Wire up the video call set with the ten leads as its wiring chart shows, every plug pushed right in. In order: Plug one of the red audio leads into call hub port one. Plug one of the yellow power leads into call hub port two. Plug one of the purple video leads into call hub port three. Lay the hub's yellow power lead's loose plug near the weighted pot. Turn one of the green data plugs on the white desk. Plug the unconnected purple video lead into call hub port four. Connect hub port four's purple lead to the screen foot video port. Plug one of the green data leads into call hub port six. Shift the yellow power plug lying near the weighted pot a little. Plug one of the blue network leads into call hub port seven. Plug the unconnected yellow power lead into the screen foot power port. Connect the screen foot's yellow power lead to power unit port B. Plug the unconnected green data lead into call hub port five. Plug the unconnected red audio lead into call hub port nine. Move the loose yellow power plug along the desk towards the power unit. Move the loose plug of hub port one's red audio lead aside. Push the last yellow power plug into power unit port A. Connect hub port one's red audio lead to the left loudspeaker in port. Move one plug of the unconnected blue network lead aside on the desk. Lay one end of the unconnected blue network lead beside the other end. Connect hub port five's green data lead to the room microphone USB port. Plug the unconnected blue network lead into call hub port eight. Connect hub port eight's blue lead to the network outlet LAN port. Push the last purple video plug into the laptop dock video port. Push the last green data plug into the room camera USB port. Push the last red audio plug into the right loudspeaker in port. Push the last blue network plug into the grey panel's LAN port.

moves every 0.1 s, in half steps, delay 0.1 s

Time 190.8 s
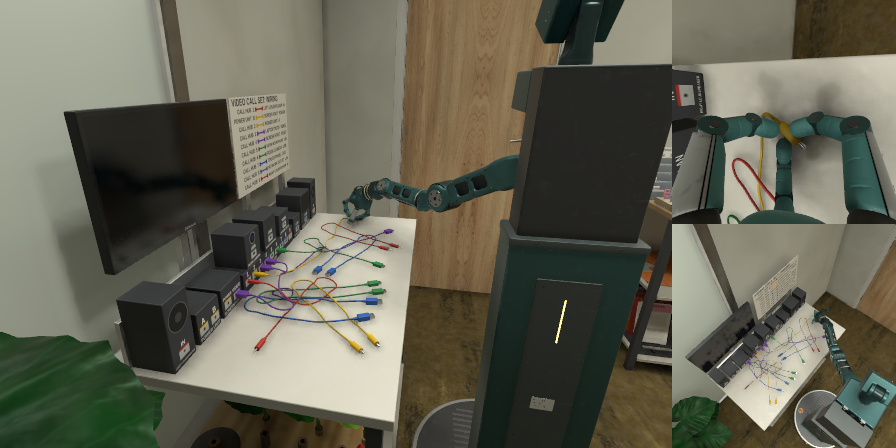C521 R514633615462586535562551441016t500484636i515508636m486508636e584584531

Rt500497501
hold
Rt500499500
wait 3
R500496500
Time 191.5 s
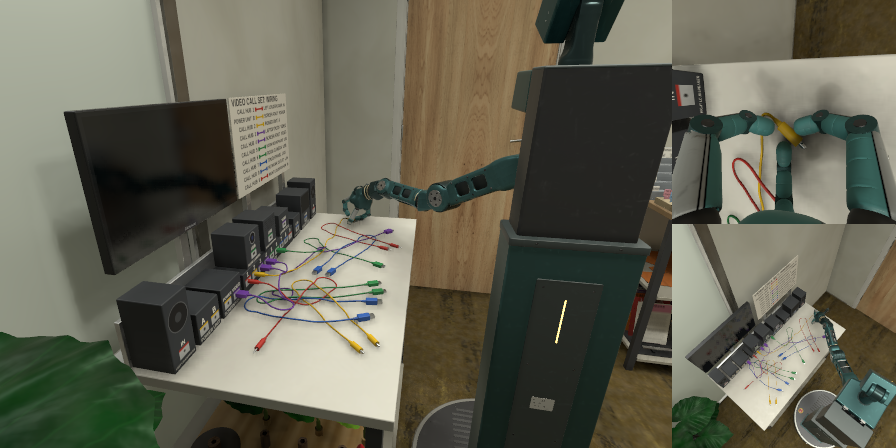C521 R514633615462586535562551441025t500479636i518511636m482510636e584584531

R501488498
R504476497
R508466493
R513464488
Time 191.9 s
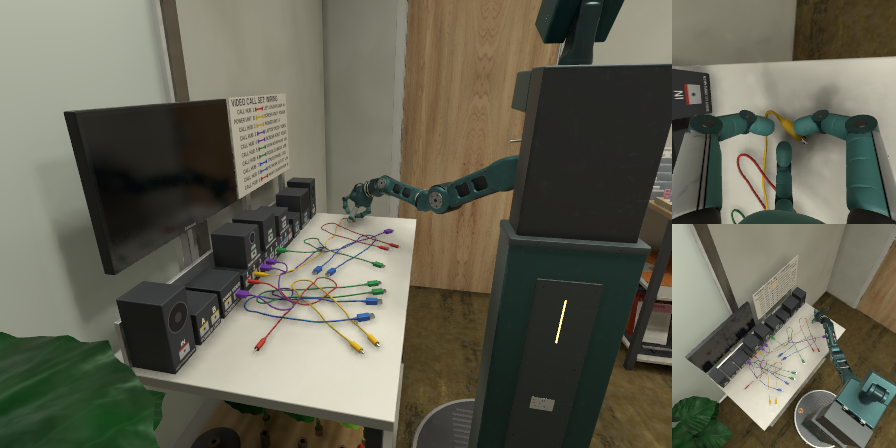C521 R514629614462586535562551441025t500479636i518511636m482510636e585586530

R516468486
R513480488
hold
hold
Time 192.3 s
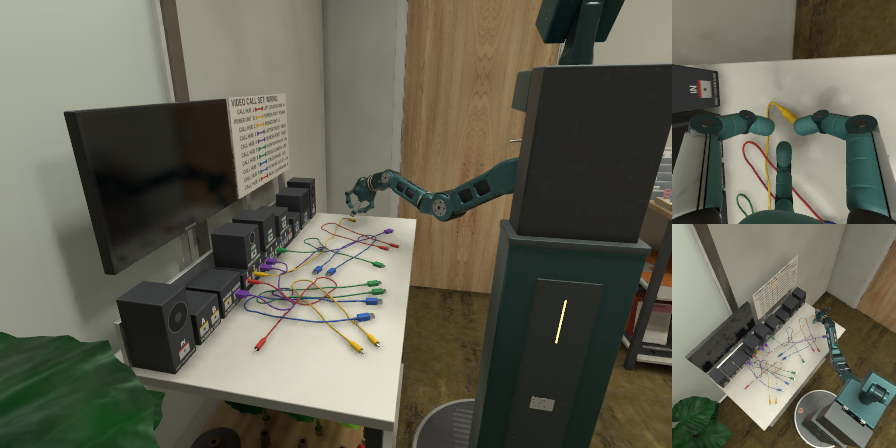C521 R517624612462586535562552441025t500479636i518511636m482510636e587591527

R500500500
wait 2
B503500499
B512500498
B521500497
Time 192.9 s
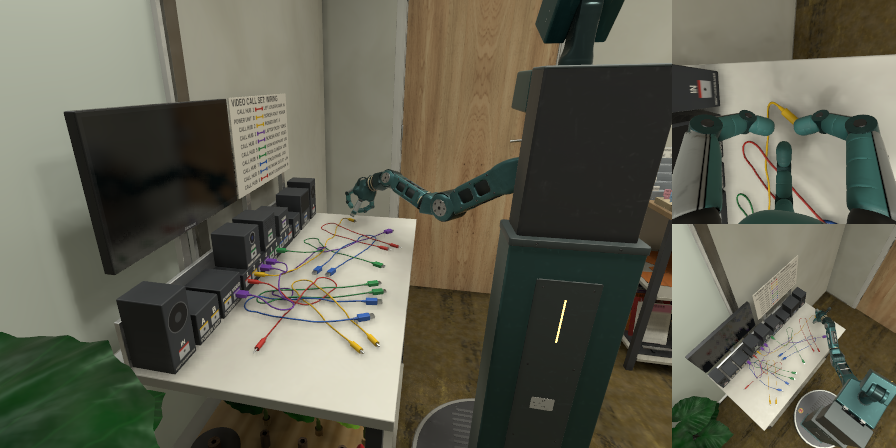C521 R517624612462586535562551441025t500479636i518511636m482510636e587591528

B521500496
hold
hold
hold
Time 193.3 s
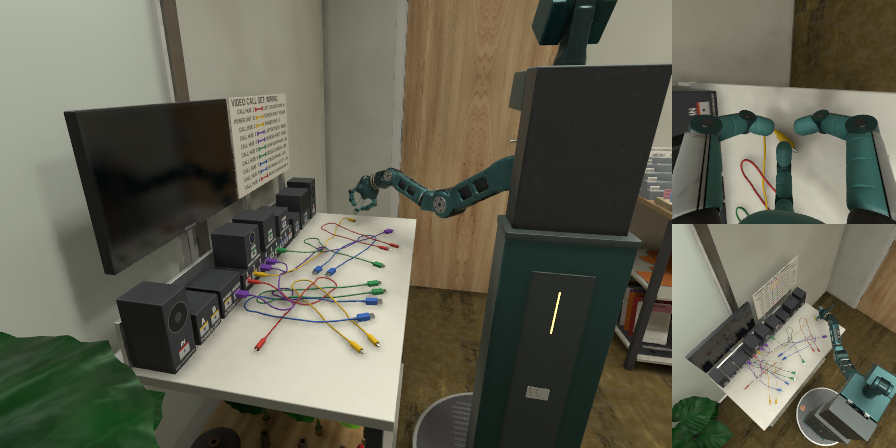C521 R521625622463586535562551440025t500479636i518511636m482510636e590591535

hold
hold
hold
hold
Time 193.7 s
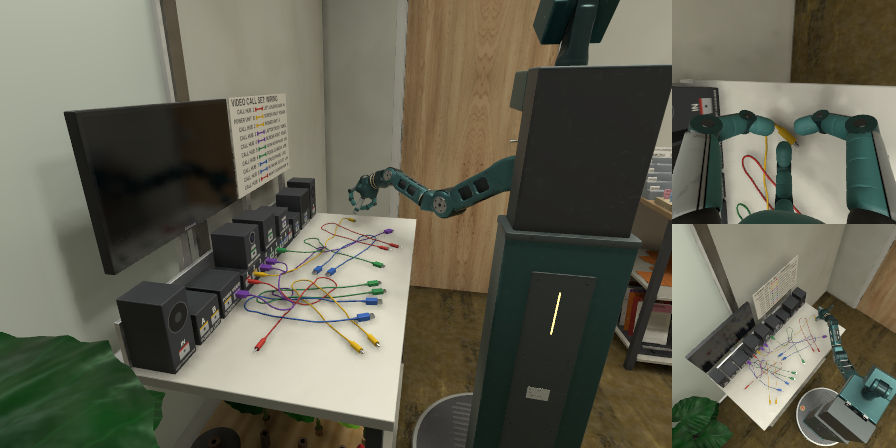C521 R520624620463586535562551441025t500479636i518511636m482510636e589591535

hold
hold
hold
R497496487500494500500
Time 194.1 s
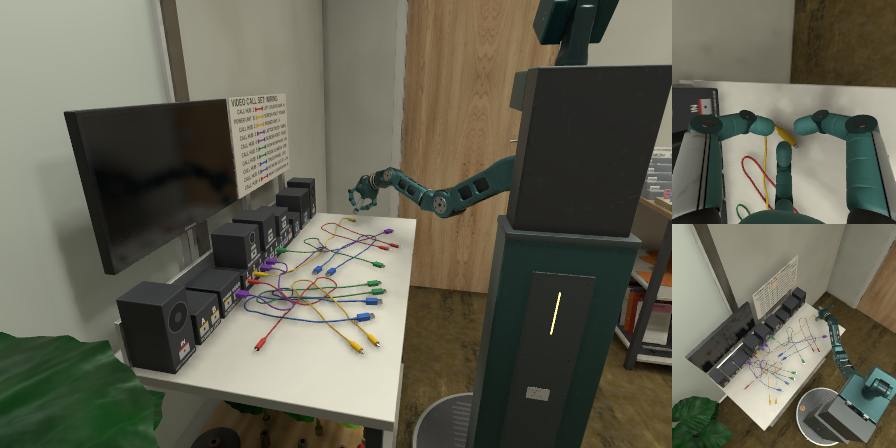C521 R520624620463586535562551441025t500479636i518511636m482510636e589591535

R493490470499484502500t500504498i495497497m505497497
R486484448499472502500t500502500i498499500m502499500
R480480429499464502500t500504498i494497497m506497497
R477478414501456503500t500500501i501500501m499500501
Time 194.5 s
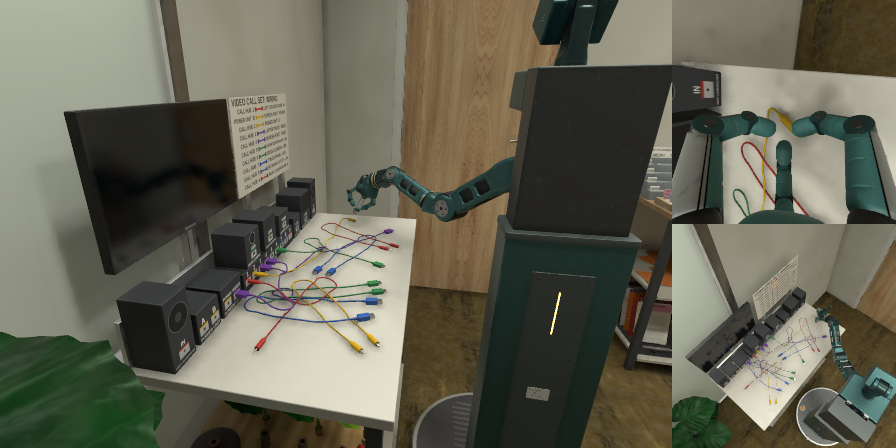C521 R518622613458586530568552448020t500482635i516509635m485509635e591594533

R475478409498452504500
R474478406498450504500m498501502
R472480405498450504500t500499501m499501501
R474484406498450504500
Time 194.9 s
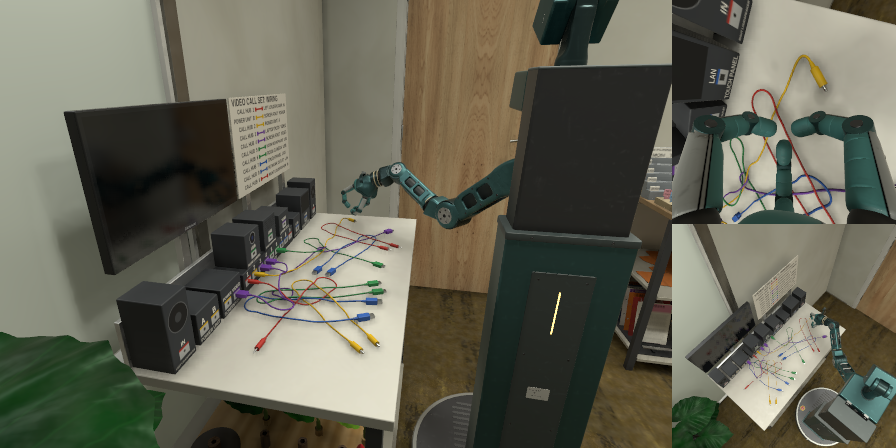C521 R513617594449585515580553474020t500482636i516509636m484509636e592598529

R473484408498452504500
R473484408498452504500
R473486408496450503500
R471488407496450503500
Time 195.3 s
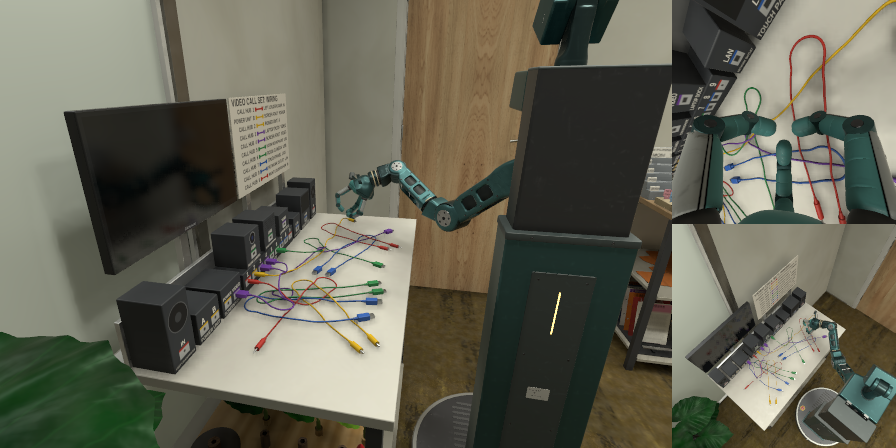C521 R507613573445583495583555504021t500481636i516509636m484509636e590599527

R471490407498452504500
R473492408498452504500
R472492409499452502500
R472494409499452502500
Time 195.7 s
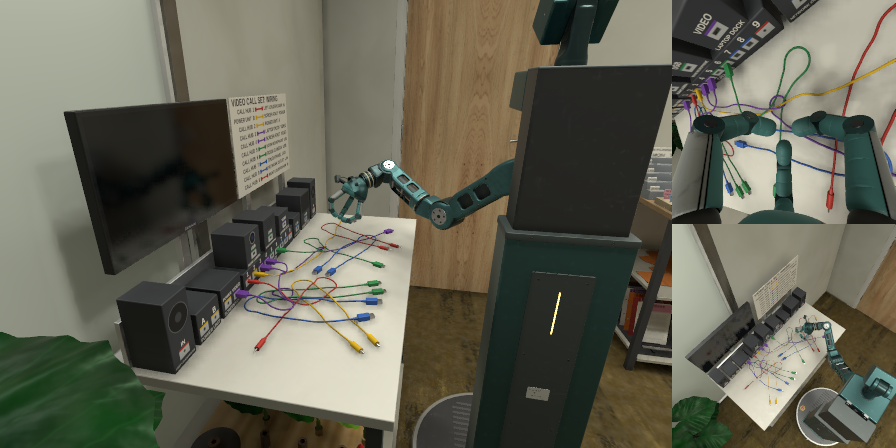C521 R500611552449582475575557533021t500481636i516509636m484509636e585596526

R471494407498452504500
R472496405498452504500
R471498407498452504500
R473502412499454502500
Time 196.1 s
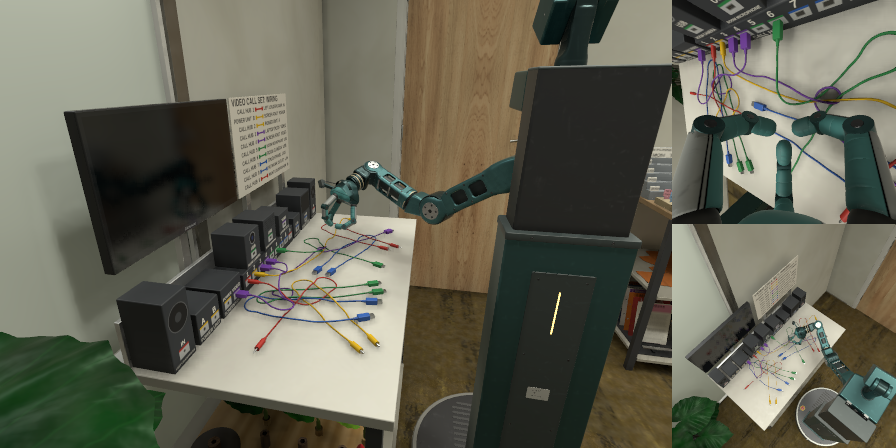C521 R494610531459581457557559557021t500481636i516509636m484509636e576591523

R476502420499458502500
R483502442499470502500
R490502463499482502500
R496500482500490500500
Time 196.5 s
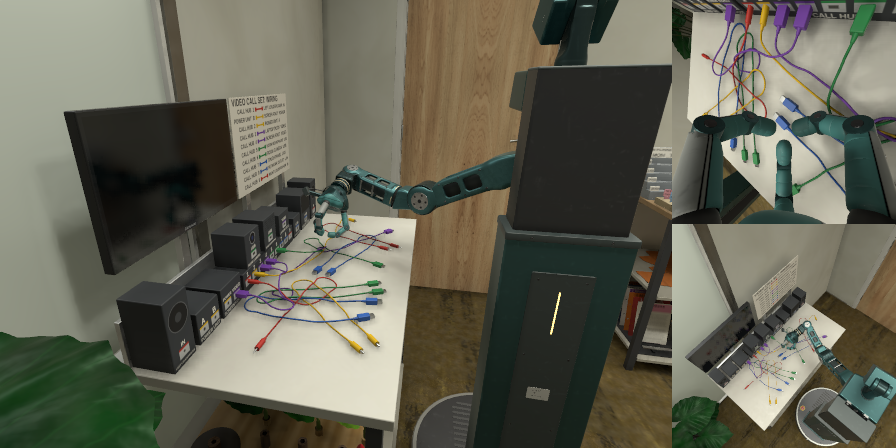C521 R489611513473580447536560571021t500481636i516509636m484509636e566582520

hold
R500500500
R500500500
R500500500
R500510500e500510500
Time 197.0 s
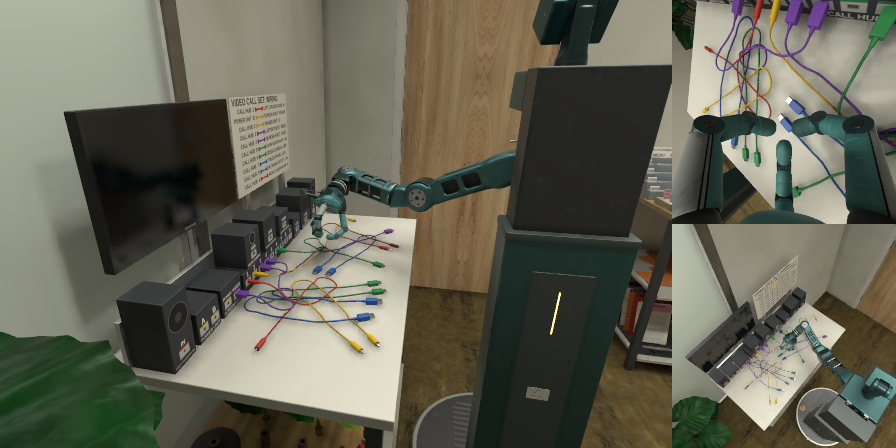C521 R489611511475580445533560573021t500481636i516509636m484509636e564580519

R500526500e500528500
R500540500e500542500
R500548500e500544500
R500550500e502542501
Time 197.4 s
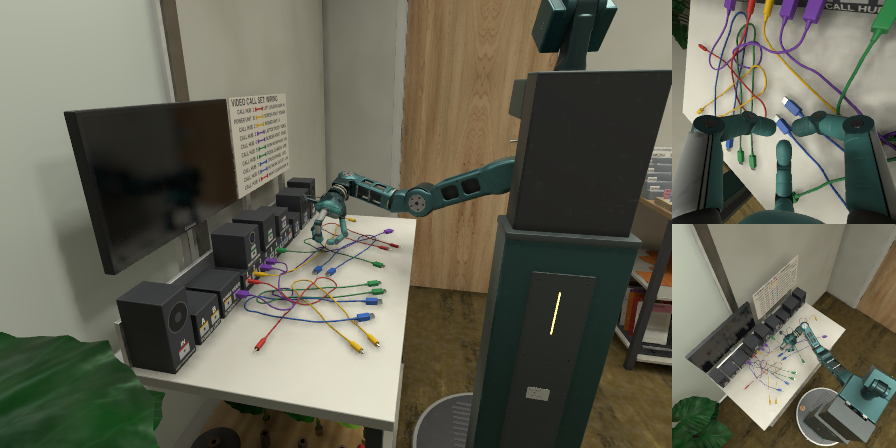C521 R489616511475580446533560573021t500481636i516509636m484509636e564585519

R500544500e502540501
R502530501e499538502
Re499522502
hold
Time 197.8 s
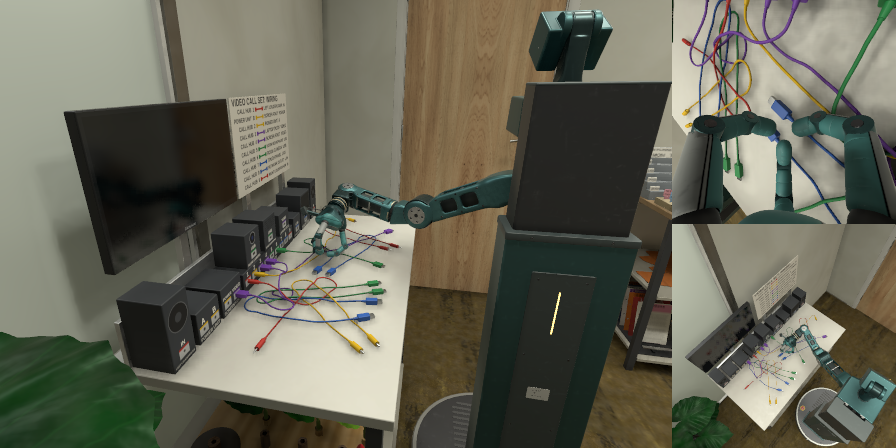C521 R489625511475580445533560573021t500481636i516509636m484509636e564594519

hold
hold
hold
R496510491
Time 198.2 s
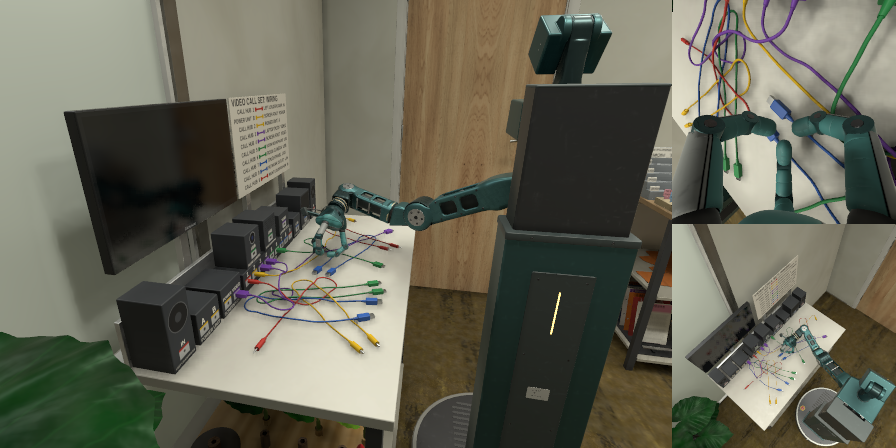C521 R489625511475580446533560573021t500481636i516509636m484509636e564595519

R489520481
R488528476498498499500
R491532478
R494526486
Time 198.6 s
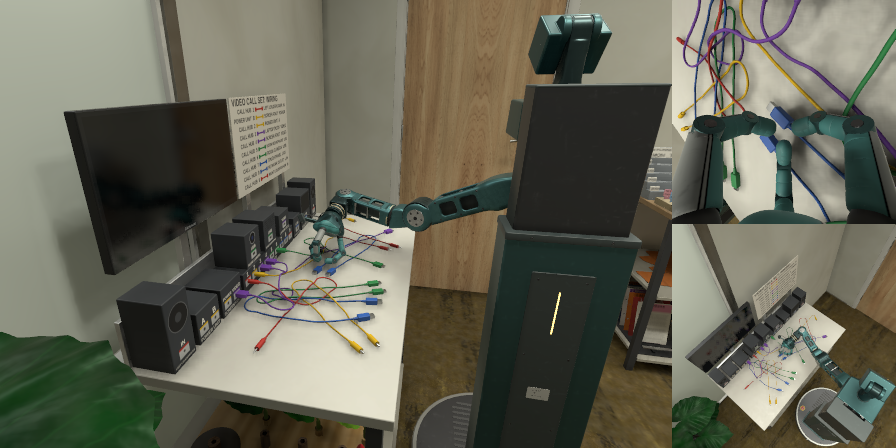C521 R487630507476580445533560573021t500481636i516509636m484509636e563594518

R497518496t500503500i498499500m502499500
R500510500t500505500i496498500m504498500
R502506501t500505500
R501504498500500500500t500504500i496498500m504498500
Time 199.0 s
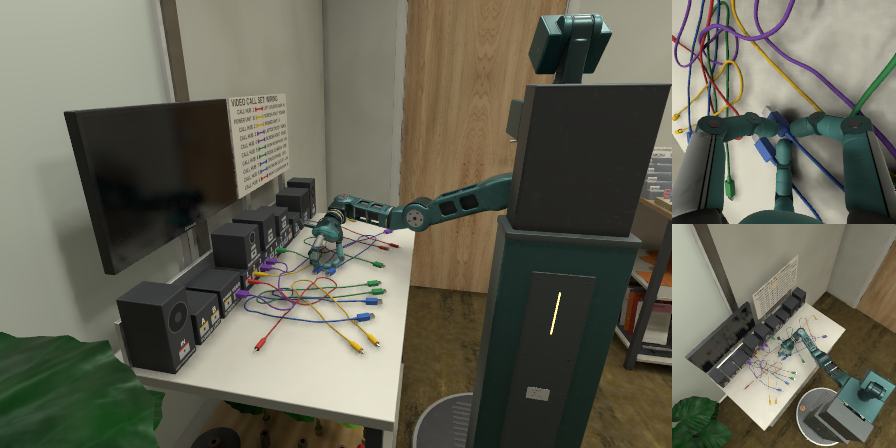C521 R486633506476580445533560573015t500485636i514508636m486508636e563594517

R499504497t500504500i496498500m504498500
R498504495t500504500m504498500
R496504494t500503498i496497497m505497497
Rt500503497i495497496
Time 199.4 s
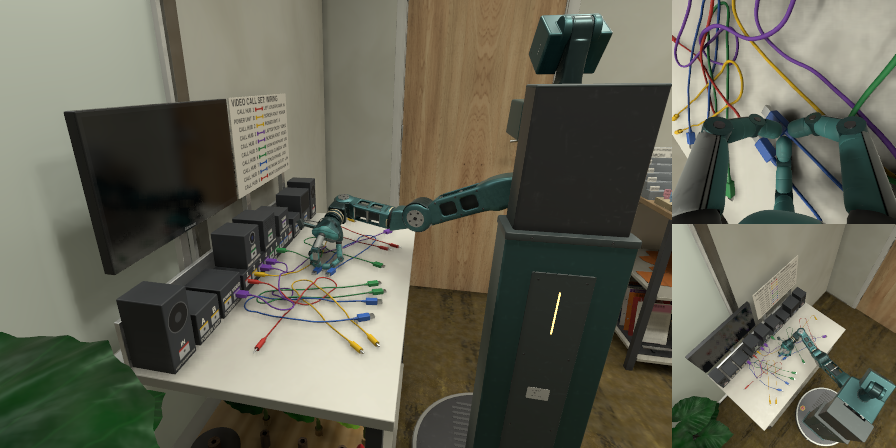C521 R486633506475580445532560573010t500488637i512507637m488507637e563594517

R498506495t500503498m506497496
R498504495
hold
hold
hold
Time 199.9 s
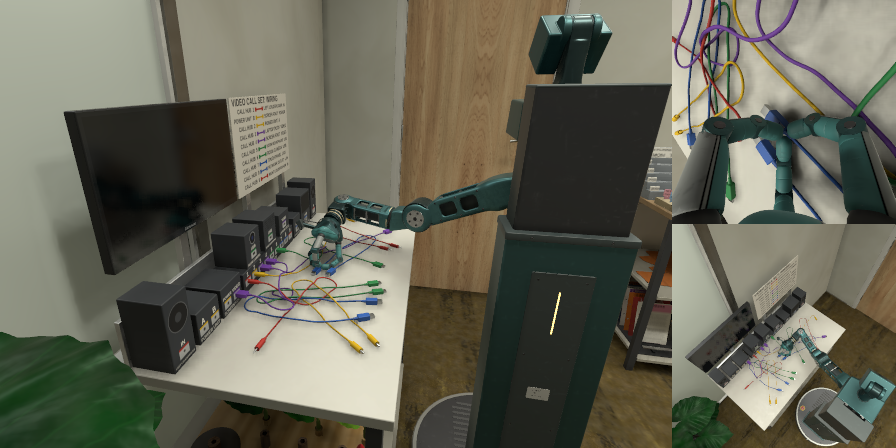C521 R486633505475580445532560573008t500490635i512507636m489506636e563595516

hold
R499494497
R501484498
R499464502500502500500i496497498
R499452506500508500500t500501499i495497497m505497496
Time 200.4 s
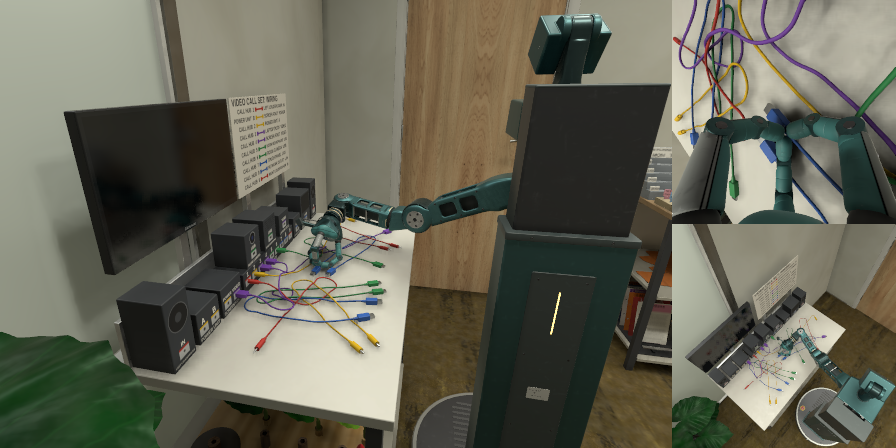C521 R486631505476580445533560573005t500491634i511506635m490506636e563595516

R499458515499522502500t500502499i494496496m506497496
R498476517499526502500i493496496m507496496
R500490509t500502499i493496495m507496495
R499498502500504500500i492495494m508495494
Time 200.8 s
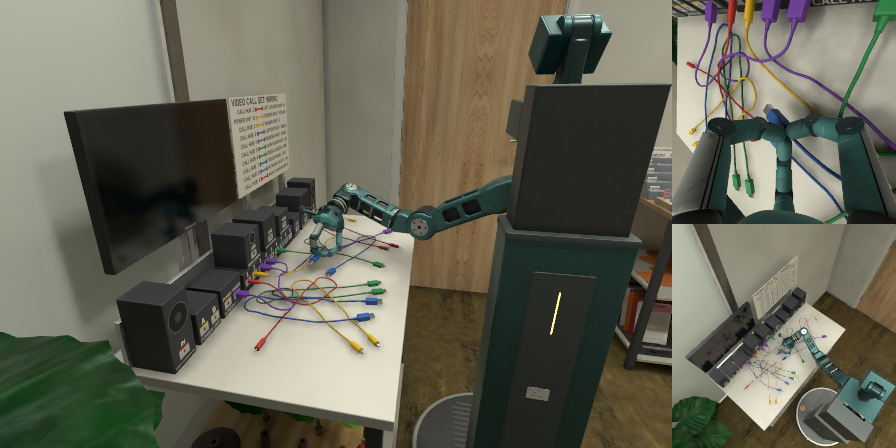C521 R485623508468580449542561568004t500493633i511506636m490506636e566601516

Rt500502499i491495494
Rt500502499i491495493m509495493
Ri490494493m510494492
R498496513500520500500t500502499i489494492
